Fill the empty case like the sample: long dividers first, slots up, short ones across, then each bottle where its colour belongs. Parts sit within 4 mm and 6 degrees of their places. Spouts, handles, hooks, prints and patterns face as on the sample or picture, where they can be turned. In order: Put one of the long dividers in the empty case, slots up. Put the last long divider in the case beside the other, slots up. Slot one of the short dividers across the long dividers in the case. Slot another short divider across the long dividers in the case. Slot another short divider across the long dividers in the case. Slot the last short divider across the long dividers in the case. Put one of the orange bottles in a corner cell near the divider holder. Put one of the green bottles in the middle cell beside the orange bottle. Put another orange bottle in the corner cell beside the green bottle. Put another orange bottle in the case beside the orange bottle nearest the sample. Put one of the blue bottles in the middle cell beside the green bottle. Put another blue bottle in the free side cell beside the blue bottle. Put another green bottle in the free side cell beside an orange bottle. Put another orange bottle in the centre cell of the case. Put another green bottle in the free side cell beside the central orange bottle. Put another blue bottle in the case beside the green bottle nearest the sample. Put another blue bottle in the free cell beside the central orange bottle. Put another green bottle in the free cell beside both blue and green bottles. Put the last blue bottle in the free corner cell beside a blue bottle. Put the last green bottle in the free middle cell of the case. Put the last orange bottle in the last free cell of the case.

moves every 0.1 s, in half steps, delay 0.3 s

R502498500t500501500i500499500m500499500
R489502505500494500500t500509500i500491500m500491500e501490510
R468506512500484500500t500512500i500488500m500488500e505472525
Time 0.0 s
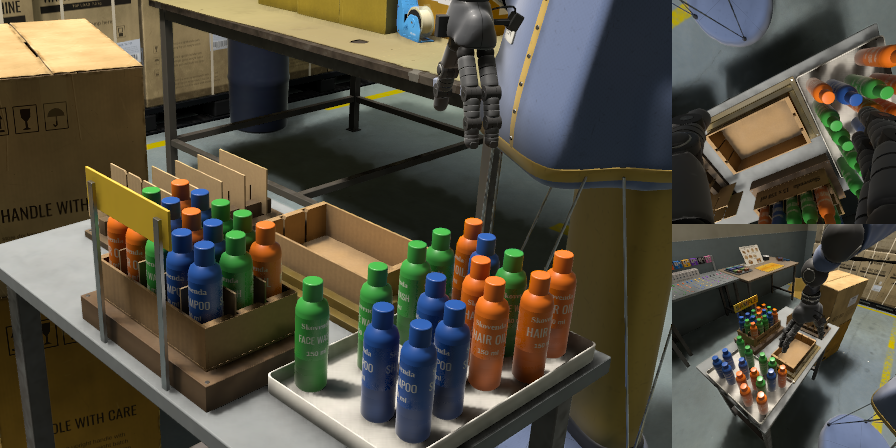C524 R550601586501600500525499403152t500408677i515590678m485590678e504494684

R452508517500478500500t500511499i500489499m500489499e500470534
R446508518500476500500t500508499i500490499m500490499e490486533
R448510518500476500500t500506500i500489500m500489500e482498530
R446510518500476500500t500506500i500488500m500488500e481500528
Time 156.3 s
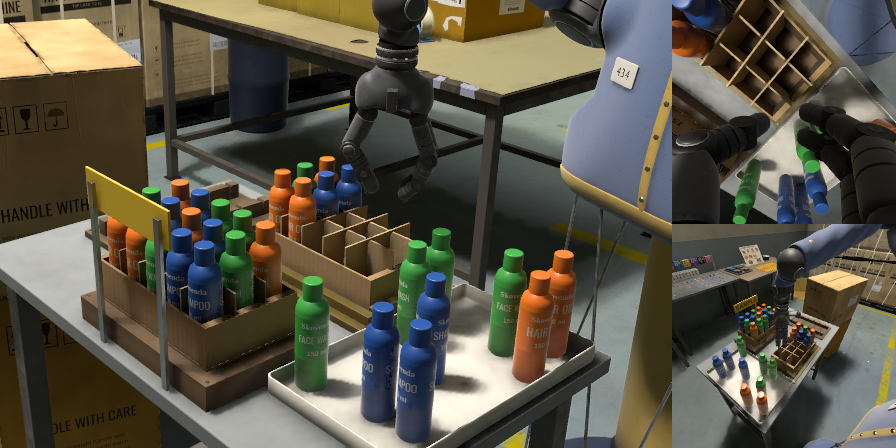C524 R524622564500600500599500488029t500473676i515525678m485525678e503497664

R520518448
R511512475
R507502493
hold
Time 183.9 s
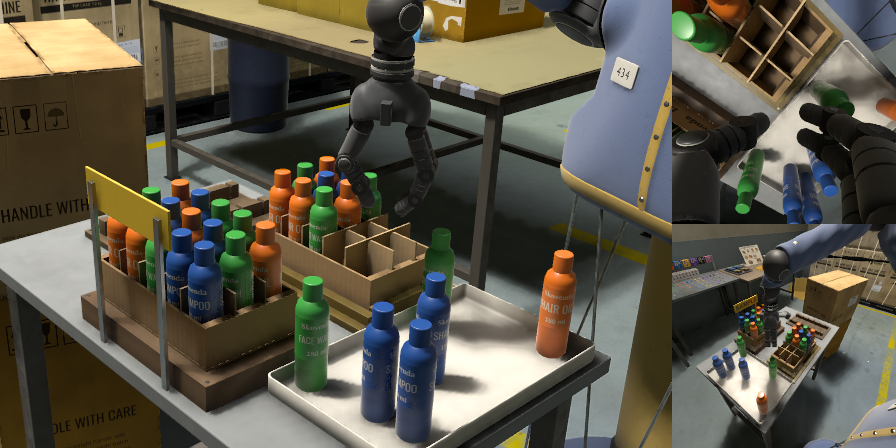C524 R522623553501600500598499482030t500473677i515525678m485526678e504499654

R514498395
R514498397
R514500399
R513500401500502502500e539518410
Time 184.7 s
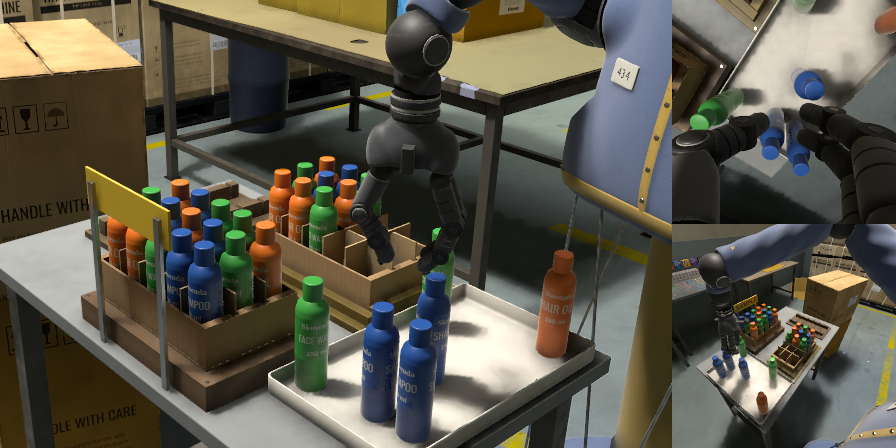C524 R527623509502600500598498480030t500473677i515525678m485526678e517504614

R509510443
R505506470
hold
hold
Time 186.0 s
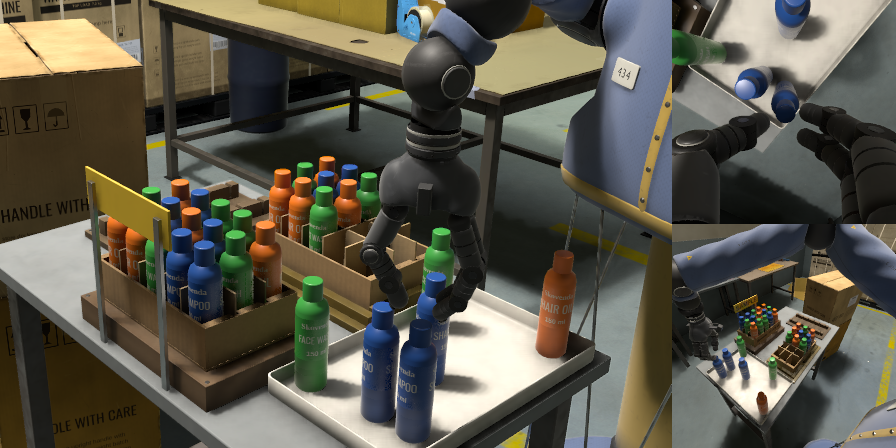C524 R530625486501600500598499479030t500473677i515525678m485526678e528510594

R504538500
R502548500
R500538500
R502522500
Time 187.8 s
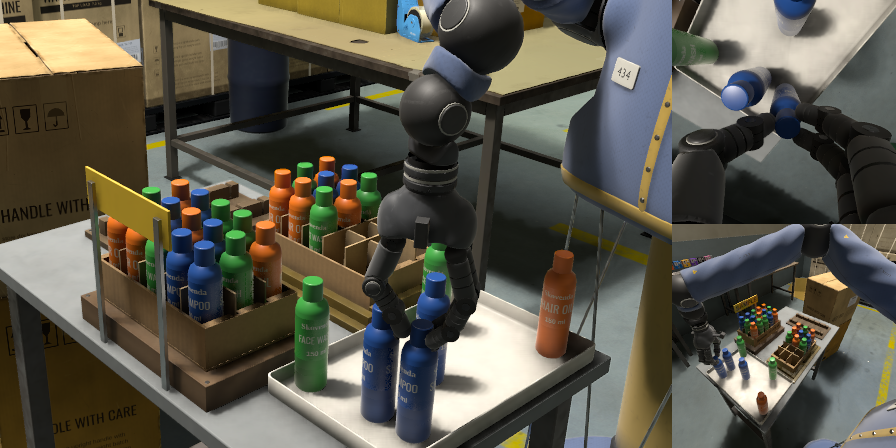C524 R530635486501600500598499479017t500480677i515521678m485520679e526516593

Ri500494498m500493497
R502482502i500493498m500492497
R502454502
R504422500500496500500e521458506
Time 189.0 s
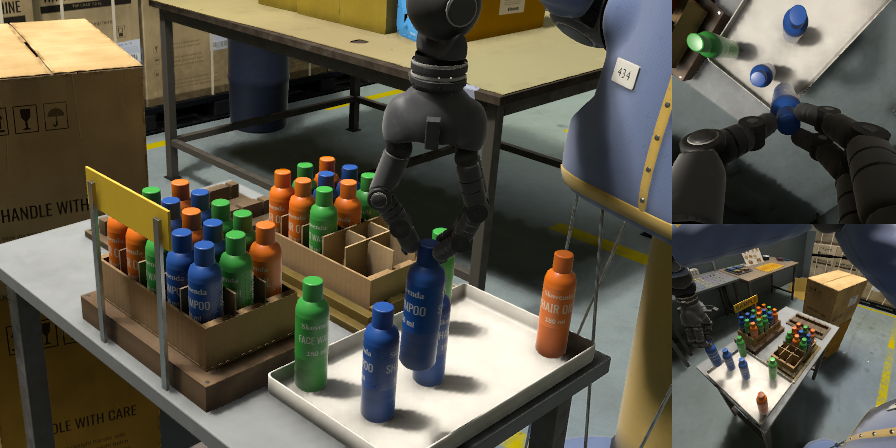C524 R530604486501600499599499488015t500482676i515520678m485519678e535497598

R474488606500490500500e453476591
R474494606502490498500e453480593
R476498604502490498500e457486592
R478498602502490498500e461488592
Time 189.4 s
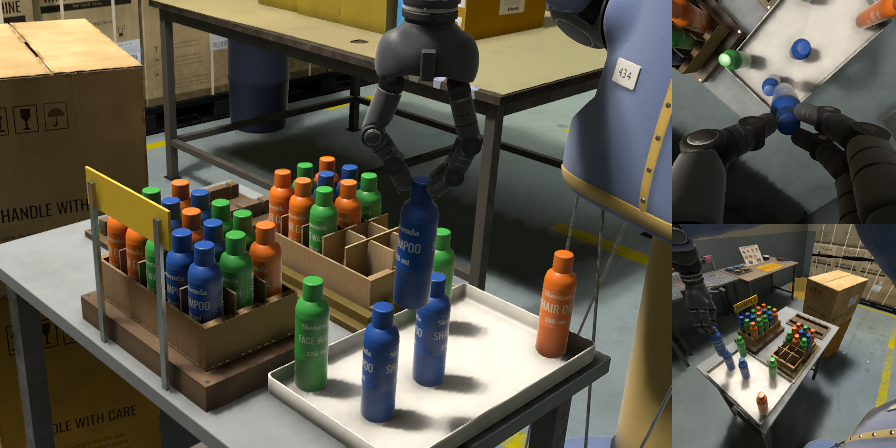C524 R527591498501600499600499496015t500482676i515520678m485519678e534487610

R478498604502490498500e465490593
R476498604502490500500i500492497e469490591
R476498604502490500500e473492592
R478498600502490498500e478494590
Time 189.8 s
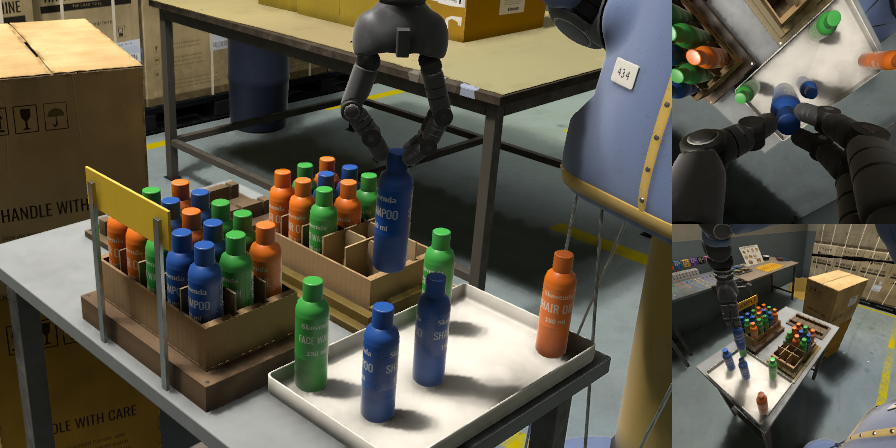C524 R521591520502600499600498503015t500482676i515520678m485519678e524483631

R479502598502490498500e482496588
R479506596502490498500e482500587
R479508596502488500500e484504587
R479514592502488500500e484508583
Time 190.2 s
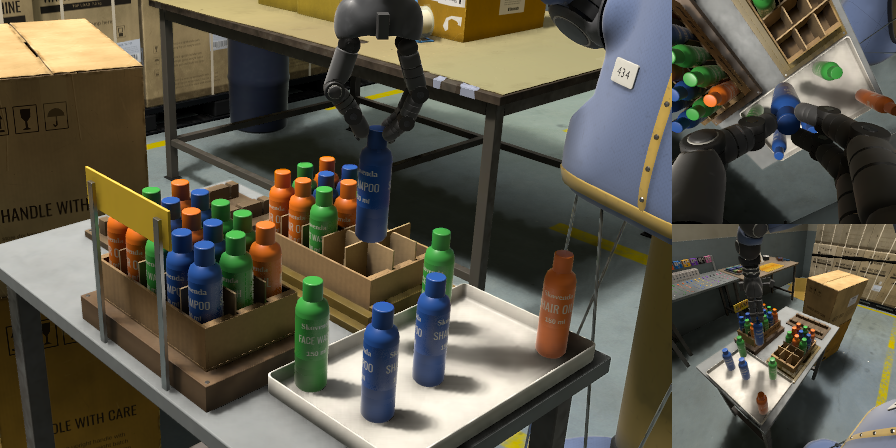C524 R515591543502600499599498511015t500482676i515520678m485519678e518481652

R480524588502490500500e483514577
R484532571500490498500e483518560
R491538545500492498500
R497532522502494500500
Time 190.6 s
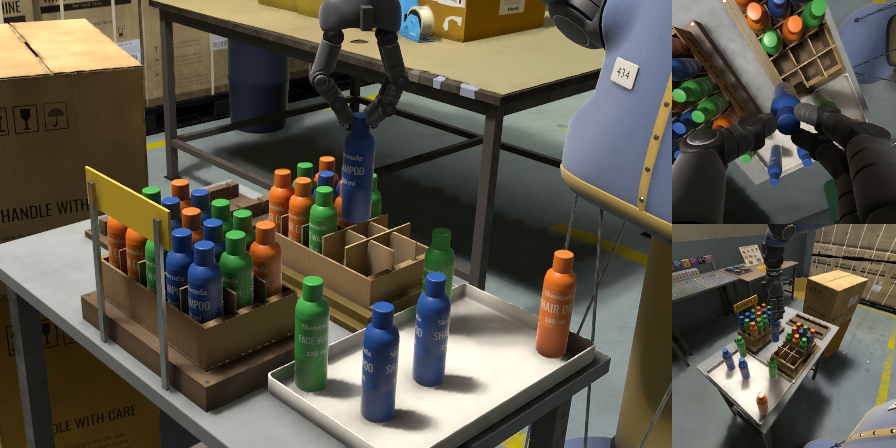C524 R510593563502600499598498519015t500482676i515520678m485519678e514481672

R503516506
R504502498
hold
hold
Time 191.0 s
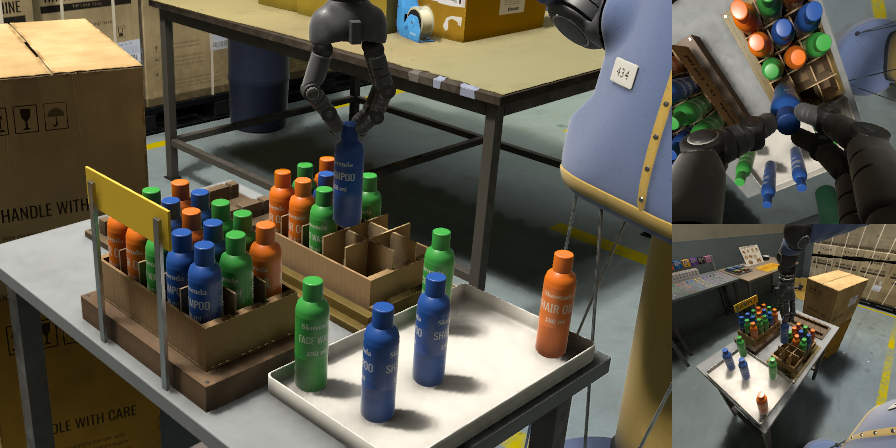C524 R507601574503600499597497525015t500482676i515520678m485519678e511484681

hold
hold
R502496496
hold
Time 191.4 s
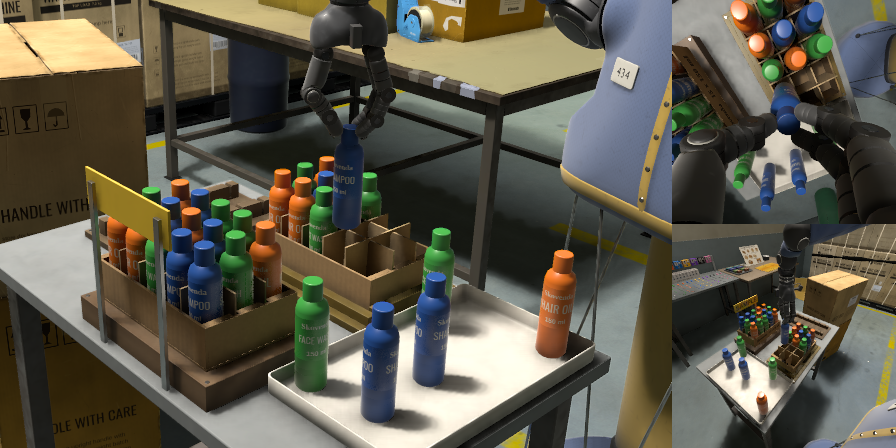C524 R507602574503600500597498525015t500482676i515520678m485519678e511485681

hold
hold
R502512500500504500500
R502528500500506500500
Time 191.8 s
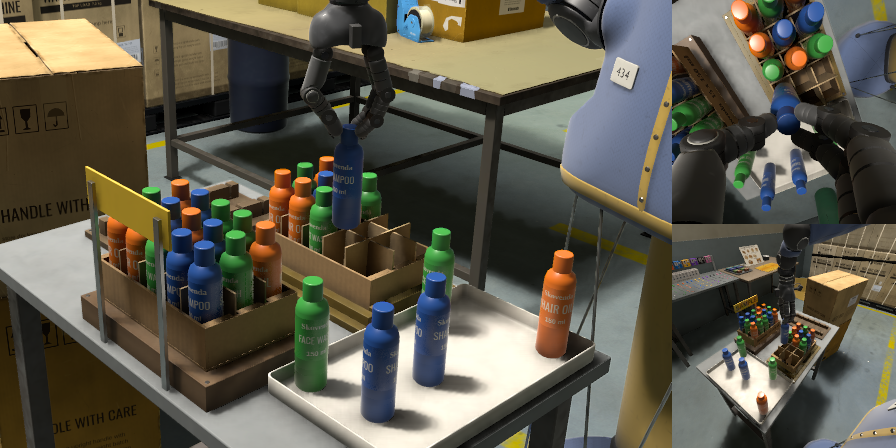C524 R507602574503600500597497525015t500482676i515520678m485519678e511484680

R500534500500506500500
R502530498
R504538498
R506552499e479528490
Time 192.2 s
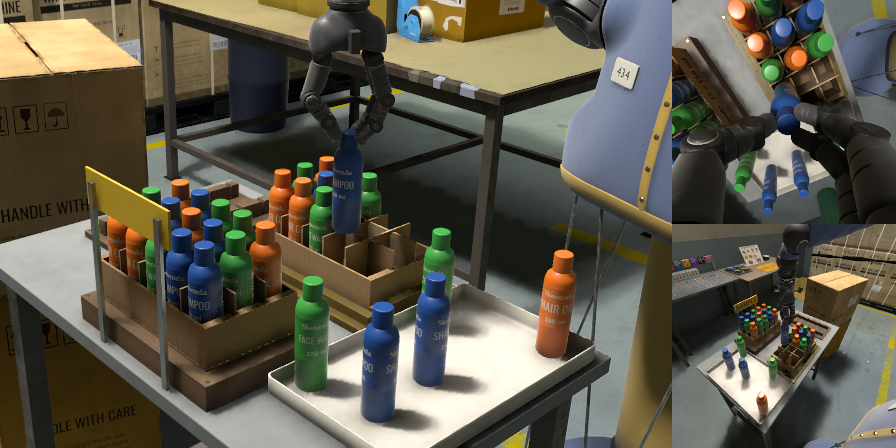C524 R507605574503600500597497523015t500482676i515520678m485519678e510486680

R502564498e475534487
R502570498e473538487
R502562498e475538489
R504548500e479532492
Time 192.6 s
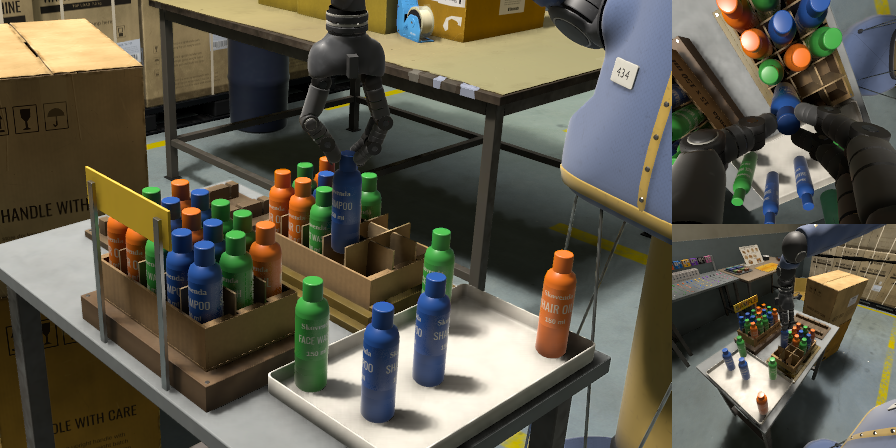C524 R506614574503600500598497521015t500482676i515520678m485519678e506491678

R504532500e484522496
R504520500
R504508498
hold
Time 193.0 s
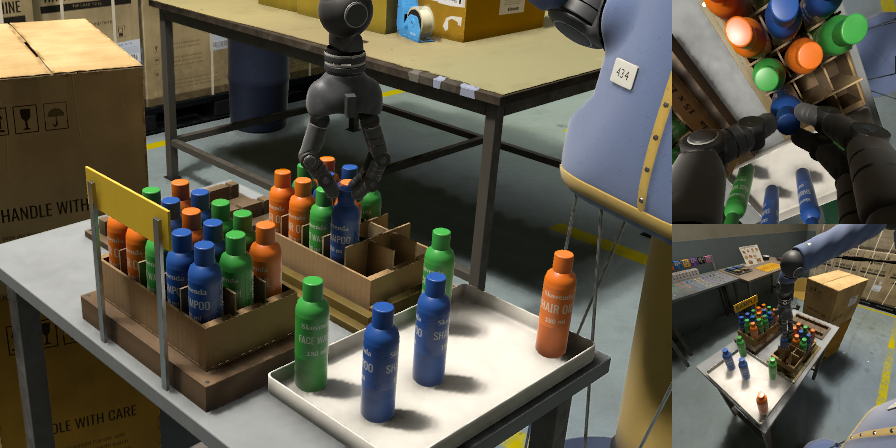C524 R506627574503600500598497521015t500482676i515520678m485519678e502498675

hold
R502496500
hold
R502500500
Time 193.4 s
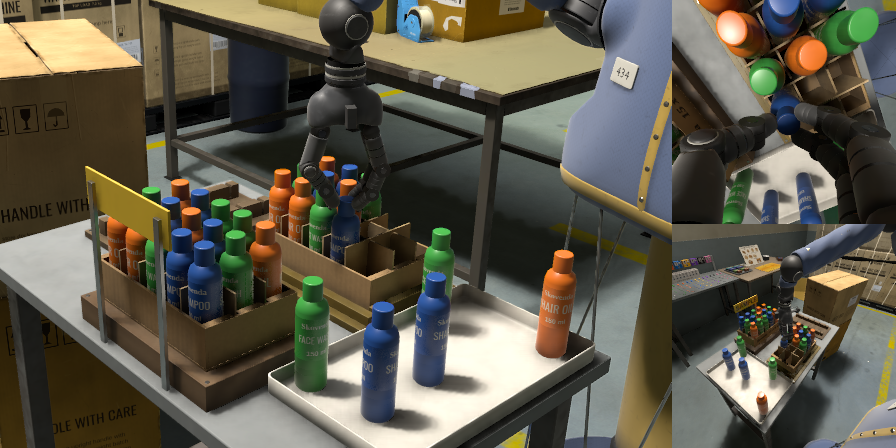C524 R507630574503600500598497521015t500482676i515520678m485519678e501499674

R502502498
R502504498
R504498498
hold
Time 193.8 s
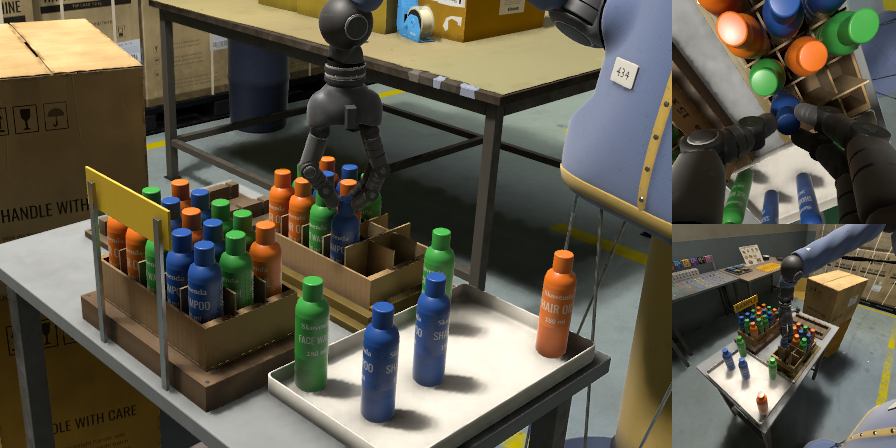C524 R506631574503600500598497521015t500482676i515520678m485519678e500499674

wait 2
R502498500
hold
Rt500504498i500496498m500497499
R502496498t500501500i500499500m500499500
Rt500499500i500501500m500502500
R504494498t500497500i500503500m500503500
Rt500496500i500504500m500504500
R502494500t500493500i500506500m500505500
R502482500m500505500
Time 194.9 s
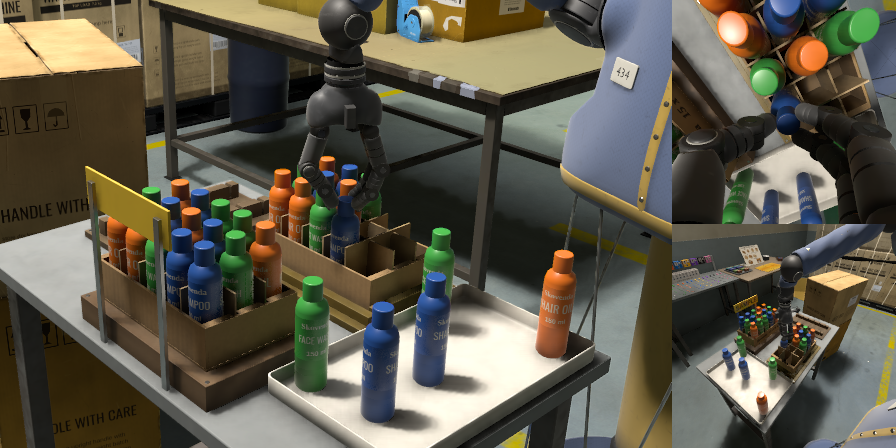C524 R506630574503600500598497521017t500481677i515521678m485520678e500500674

R504462498500500504500i500502500m500503500
R509456477499506506500i500499500m500501500
R513468441500520504500m500499500
R517484409500530500500e503504420
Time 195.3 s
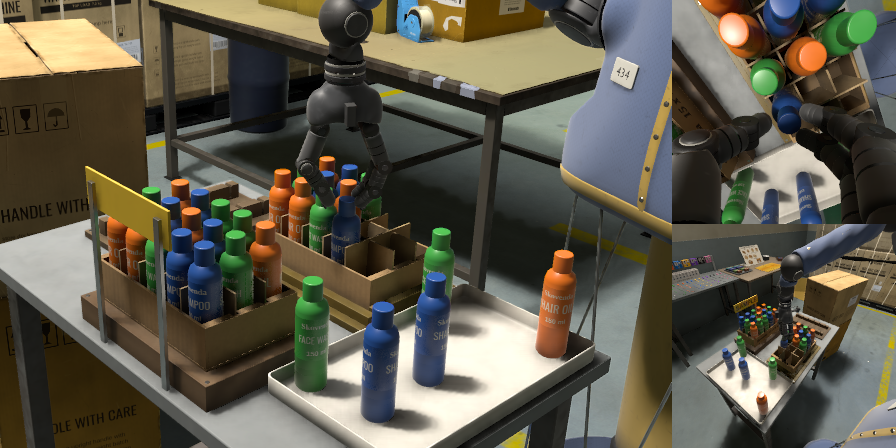C524 R506629574503600500598497521029t500474677i515527678m485525678e501499675

R516494397500534500500e505508406
R518496395500534500500e507514406
R520496398500532500500e507520408
R520496400498532500500e509522408
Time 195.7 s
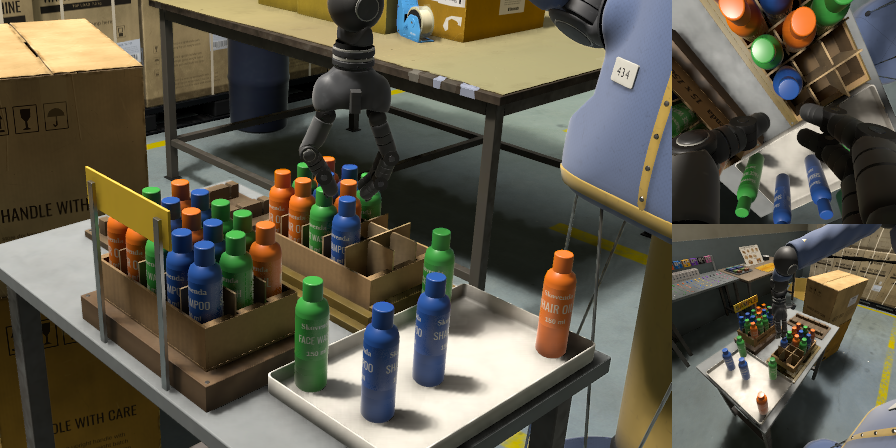C524 R508622563501600499600499509030t500473677i515526678m485526678e503496666

R518496397498532502500e513522409
R520498398500532502500e515526407
R520500398500532502500e519528408
R518498399498532502500e522526410
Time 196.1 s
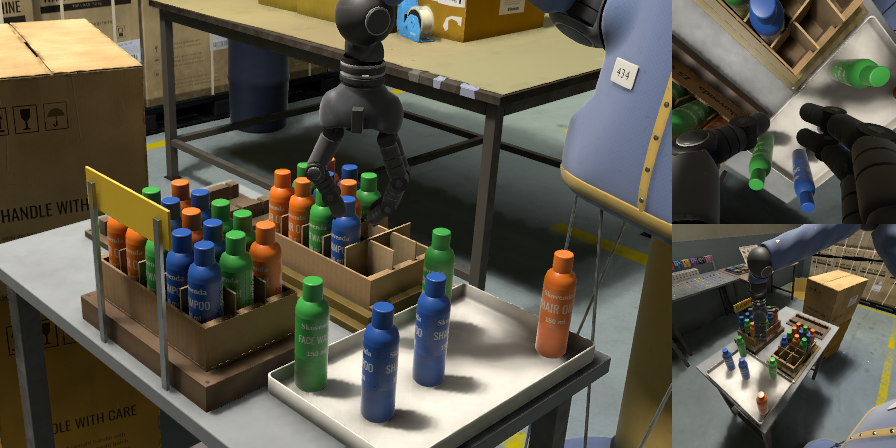C524 R512622542501600500599499485030t500473677i515526678m485525678e506499646

R517502403498532500500e524530412
R517500405498532500500
R519504408498532502500
R515508419500528502500
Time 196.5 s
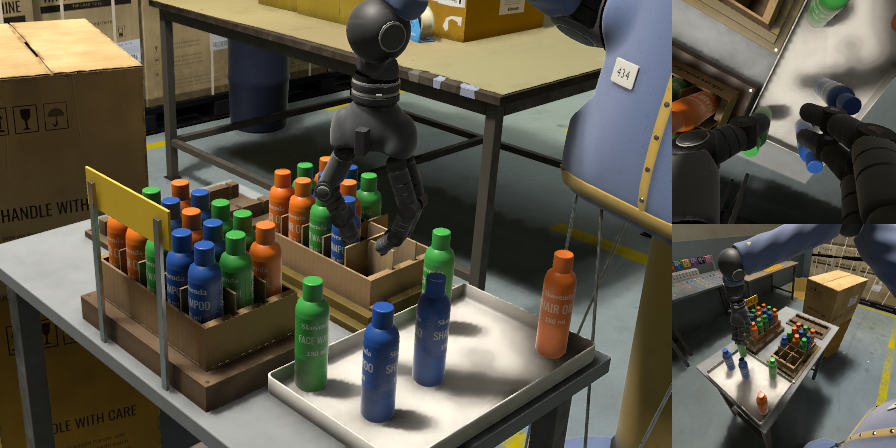C524 R516622520501600500592499462030t500473677i515526678m485525678e511504626

R513514437500524502500
R508514463498518502500
R504506484
hold
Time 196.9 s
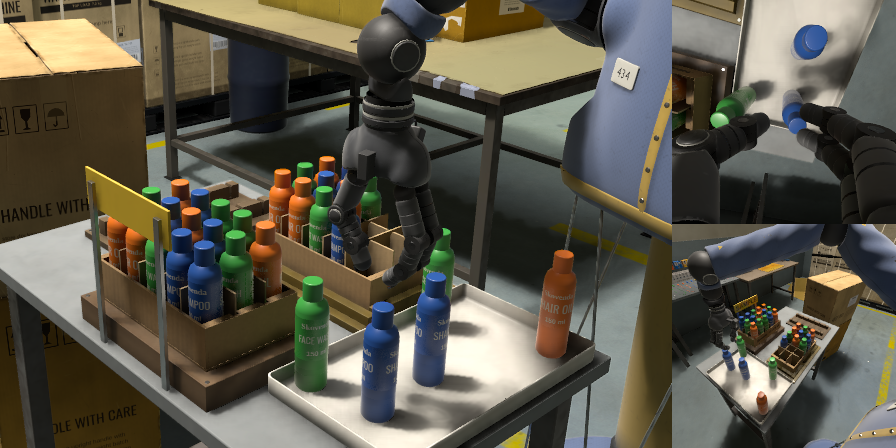C524 R519623501501600500581499442030t500473677i515526678m485525678e517510609

hold
hold
R504518500
R502538500e493524489
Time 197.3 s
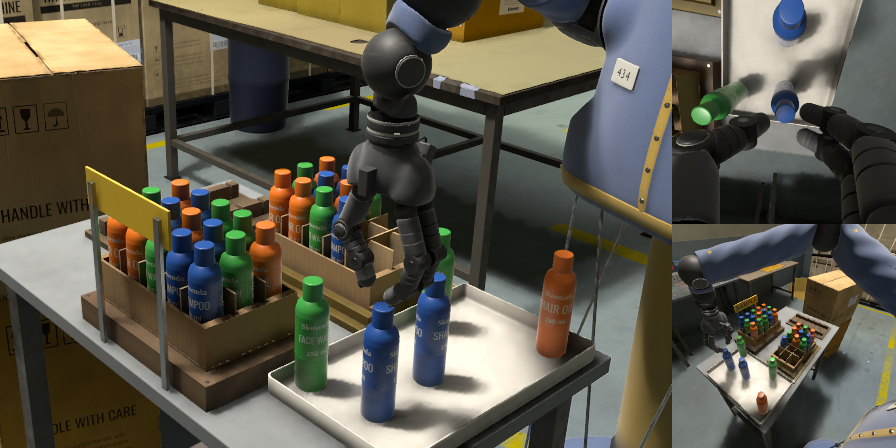C524 R520626496501600499576499436030t500473677i515526678m485525678e518513604

R502548500e493526487
R502538500e493524489
R504522500500500500500
hold
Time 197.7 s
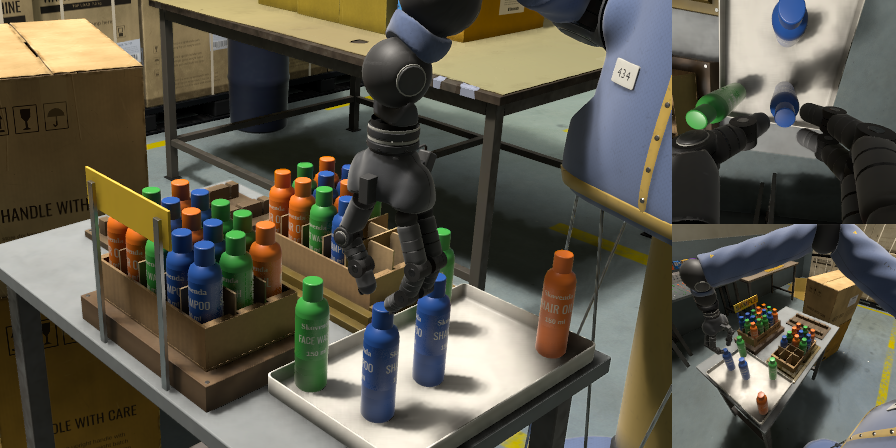C524 R520630496501600499577499436030t500473677i515526678m485525678e517515604

hold
hold
R502498500t500505500i500497500m500497500
Ri500496500m500496500
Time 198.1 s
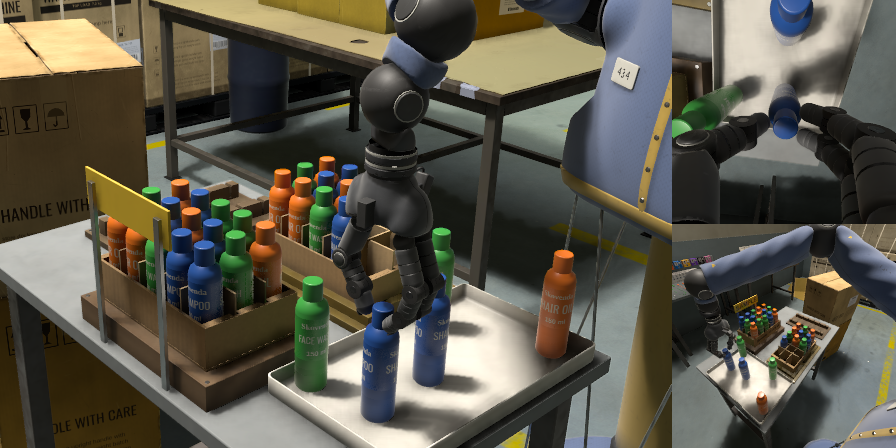C524 R520635496501600499577499436030t500473677i515526678m485525678e516518603

Rt500505500i500496500m500496500
Rt500505500i500496500m500496500
Rt500505500i500496500m500496500
Rt500501500i500496500m500499500
Ri500496500m500501500
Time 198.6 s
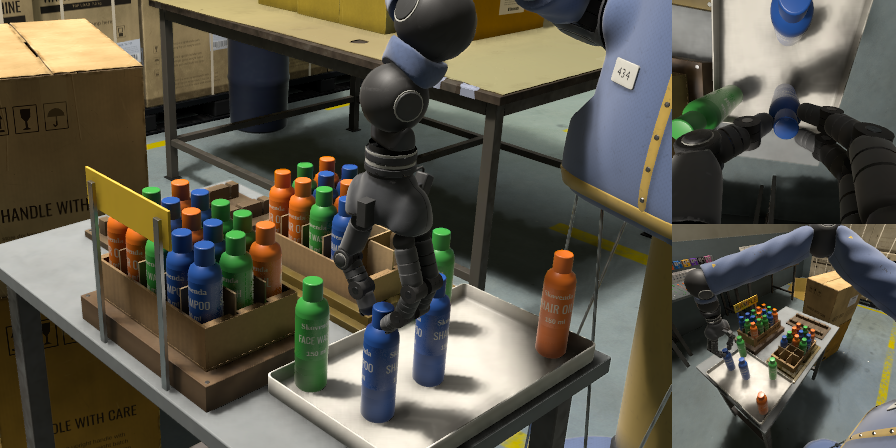C524 R520635496501600499577499436022t500478677i515522678m485522678e516518603

Rt500505498i500499499m500497499
Rt500509497i500497499m500494499
Rt500509497
R502492500i500495498m500495498
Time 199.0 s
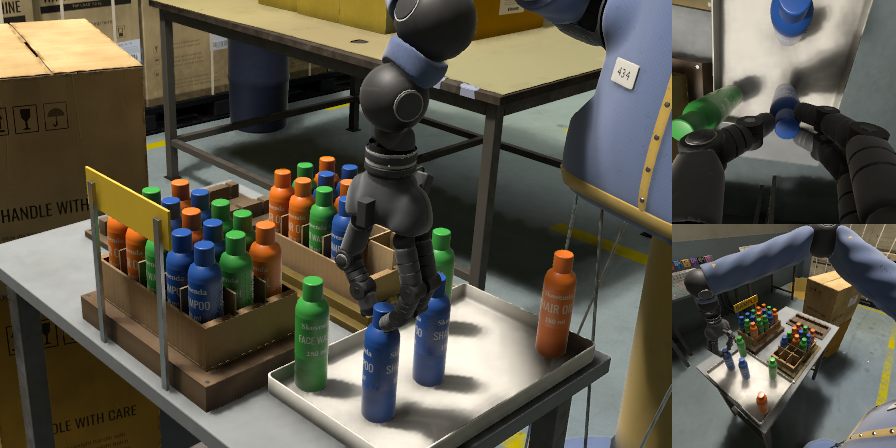C524 R520635496501600499577499436019t500479677i515519678m485521678e516518603

R504468500m500494498
R504436498500498500500
R504408498500492500500
R504392500500486500500
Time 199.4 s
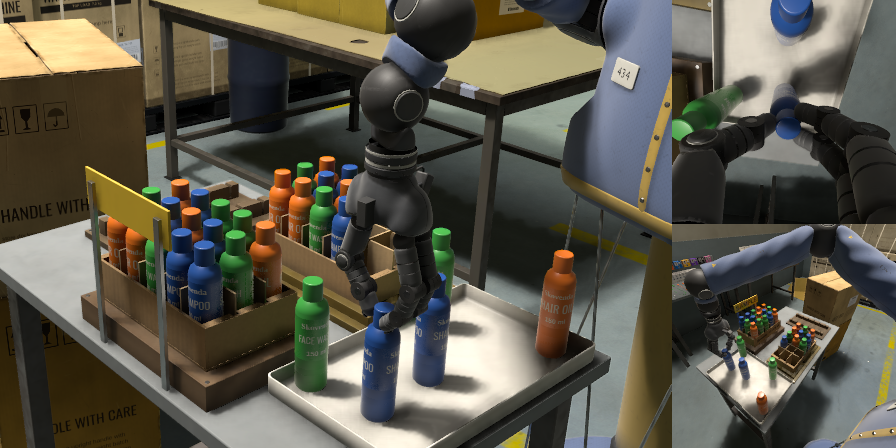C524 R520635496501600499577499436016t500482677i515520678m485521678e516518603

R503388506502482500500t500508497i500494498m500493498e537434508
R501388512502480500500t500509496m500492497e549418514
R501396530500478500500t500510496i500493498e547412530
R500402548500476500500e532420550
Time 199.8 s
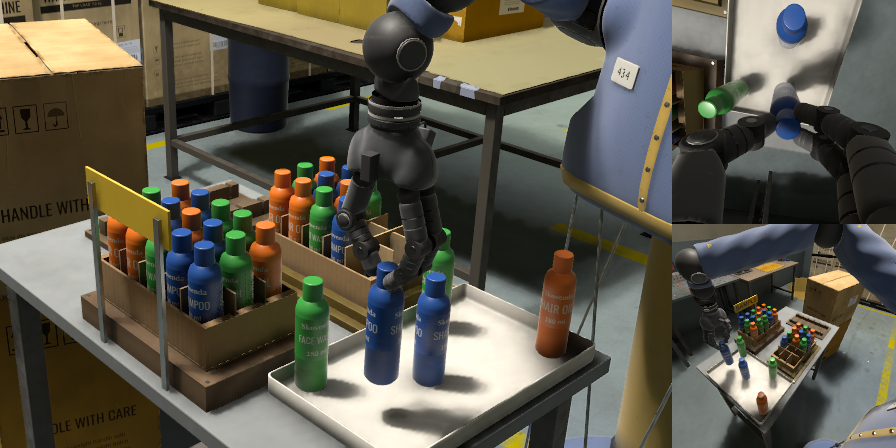C524 R520618496501600499580498440016t500481677i515519678m485520678e520508606

R500416570500476498500t500509497e513436566
R498434586500478498500
R497454598500478498500
R496466604502478498500
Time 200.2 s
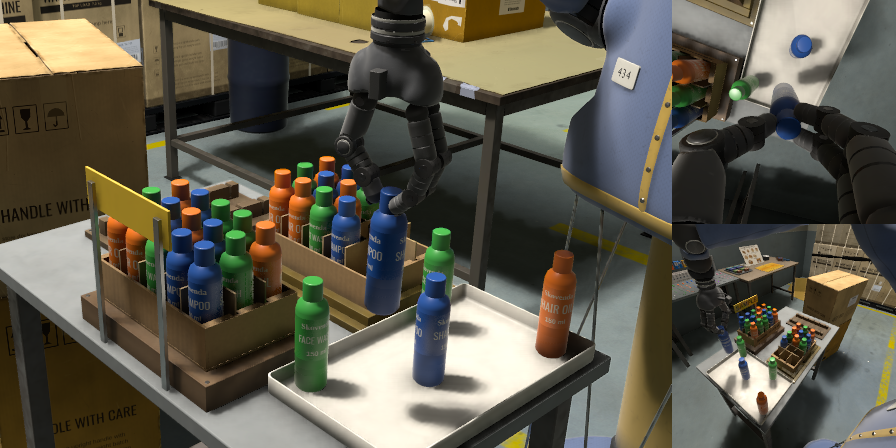C524 R520596502501600499589499454015t500482676i515519678m485520678e528490614

R498480608502480498500e483472597
R500488609502482500500
R499494611502482500500
R500498609502482498500
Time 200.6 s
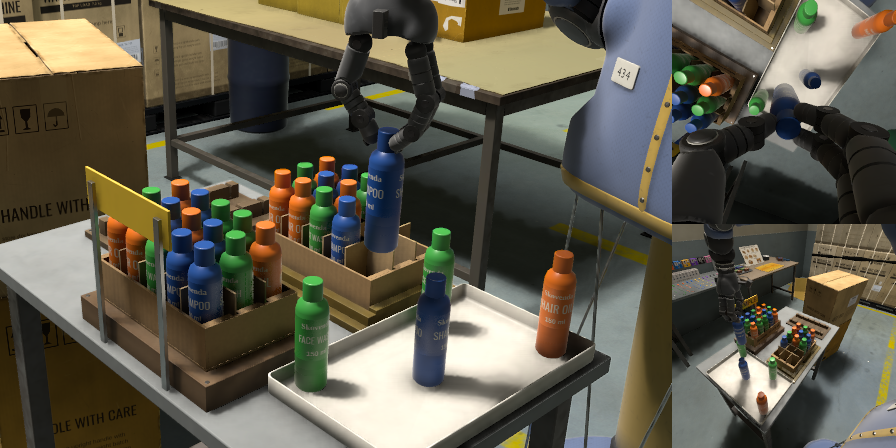C524 R518585522501600499595498469015t500482676i515519678m485520678e526480634

R500500609502482498500e484492601
R500498609502482498500e490492602
R499498611502482498500e494496604
R500498609502484500500e496500602
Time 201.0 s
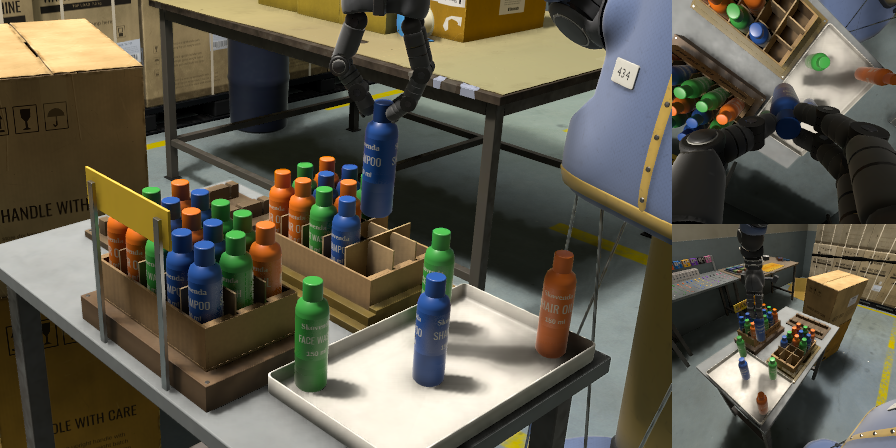C524 R518584545501600499598498482015t500482676i515519678m485520678e522476656

R500504607502482500500e491508600
R499514595502482498500e480524590
R499544560502482498500e470536553
R501570526502484498500e466538512
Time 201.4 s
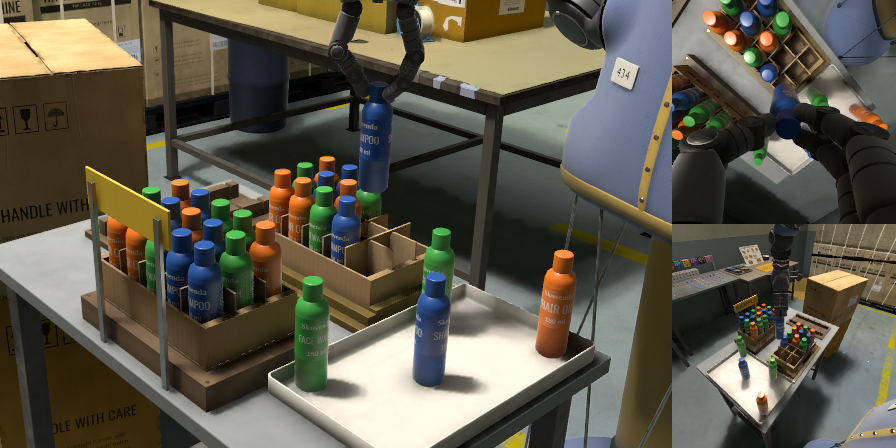C524 R516584569502600499600498495015t500482676i515519678m485520678e520475679

R504572502502488500500e469534490
R504558496500492500500e475528491
R504530498500494500500
R504506502
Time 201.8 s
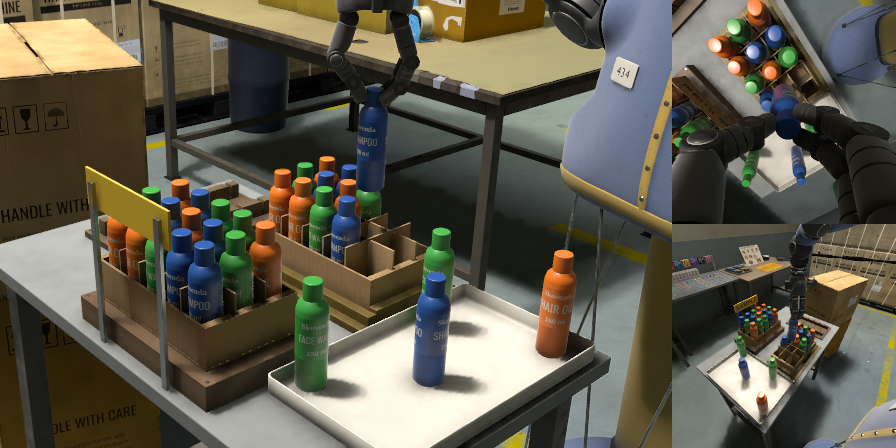C524 R516593583503600499600497508015t500482676i515519678m485520678e515480691

hold
Rt500506498i500495498m500494498
R502498496
hold
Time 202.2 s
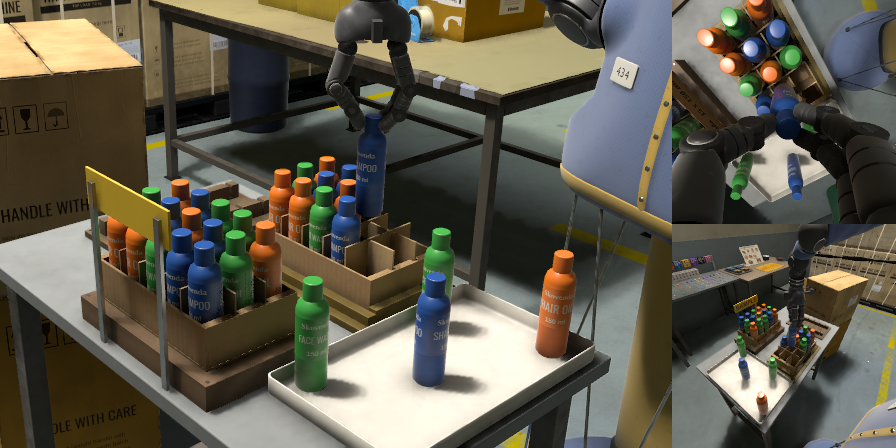C524 R516601583503600500599497513015t500482676i515519678m485520678e512483690

R502498496i500496499
R502498496
hold
hold
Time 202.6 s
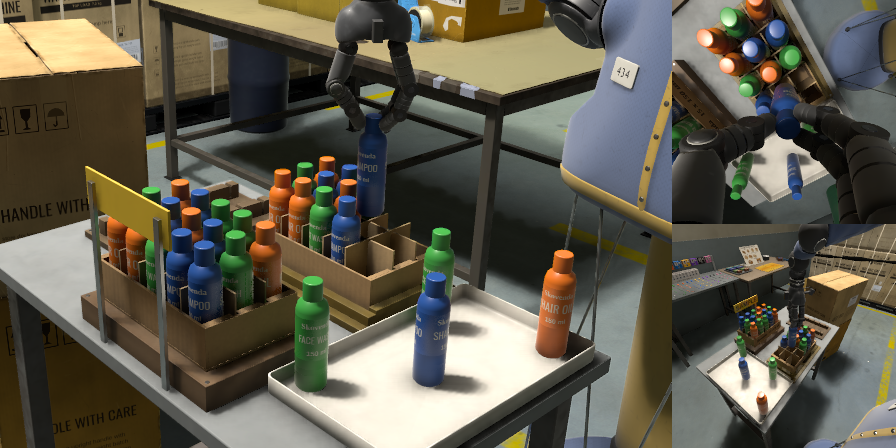C524 R516601583503600500599497513016t500481677i515519677m485520678e512484689

hold
R504516500500496500500
R502532502500492500500
R502538500
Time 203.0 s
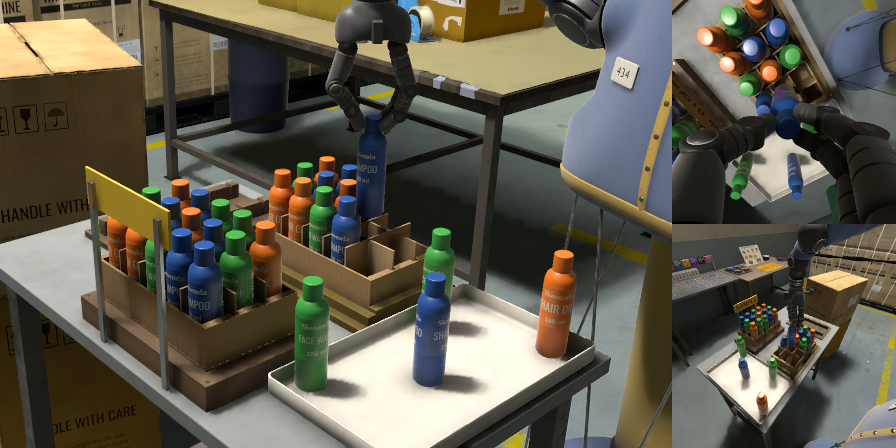C524 R516602582503600499599497513016t500481677i515520678m485520678e512484689

R502532498500498502500
R504538500t500508497i500494498m500493498
R504548500t500509497i500493498e481524488
R504562498m500492498e476532483
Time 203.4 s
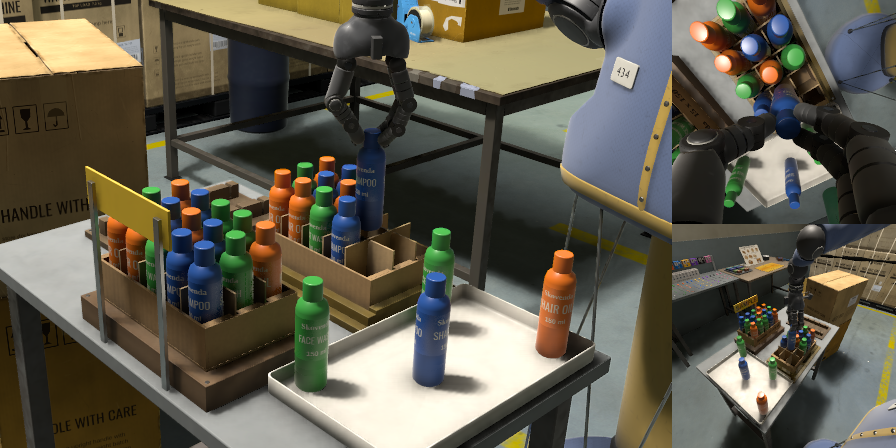C524 R515608583503600500599497516016t500481677i515520678m485520678e510487688

R502572498m500492497e472540481
R502570500e472542485
R502556500e475536487
R504536498e483526492
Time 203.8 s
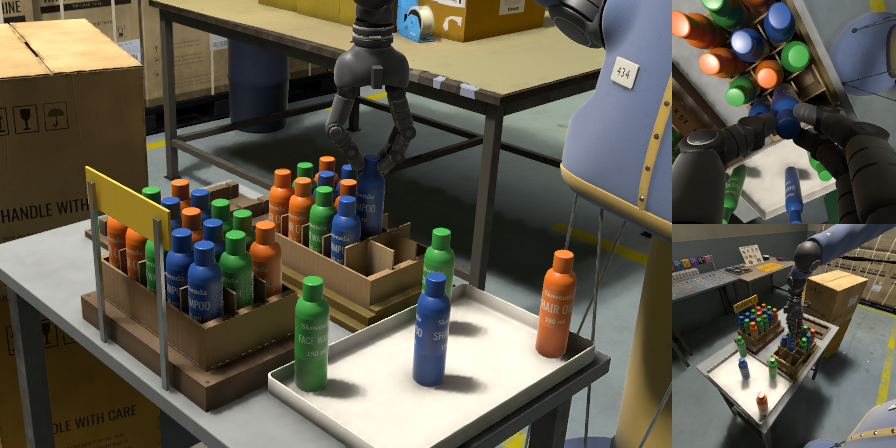C524 R516620583502600500599498516015t500482677i515519678m485520678e506491685

R504524498
hold
R504500500
hold
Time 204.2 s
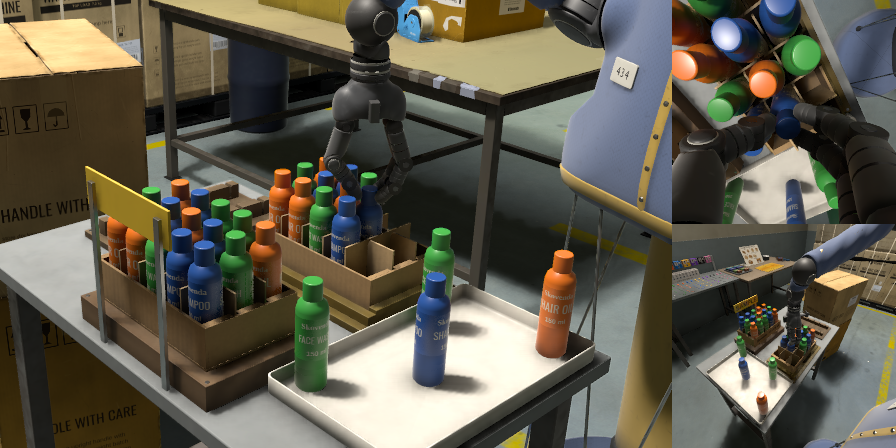C524 R515631582502600500599498516015t500482677i515519678m485520678e501498681

hold
Rt500507497i500495498m500494498
Rt500502499i500498499m500498499
R502496498t500499500i500501500m500501500
R502494498t500498500i500502500m500502500
Rt500497500i500503500m500503500
R502490500t500496500i500504500m500504500
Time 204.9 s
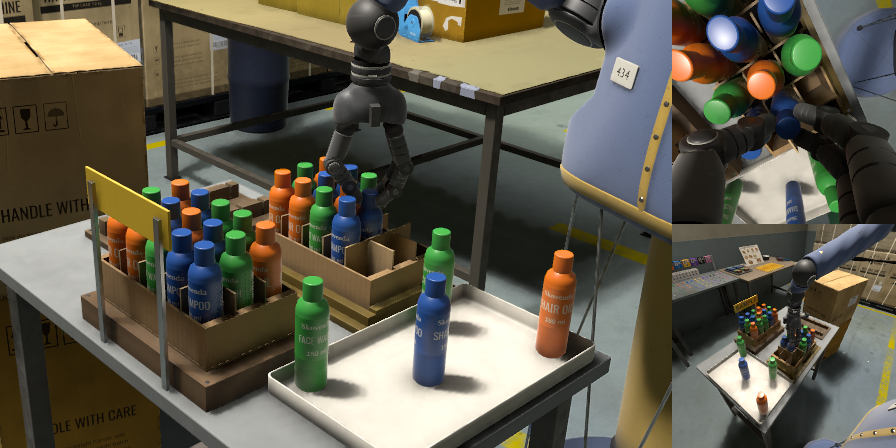C524 R516632583502600499599498516016t500481677i515519678m485520678e501499681

R504472500500500502500t500494500i500506500m500505500
R509454493500500504500i500504500m500503500
R532458465i500502500m500501500e517474472
R556474436m500499500e514480433
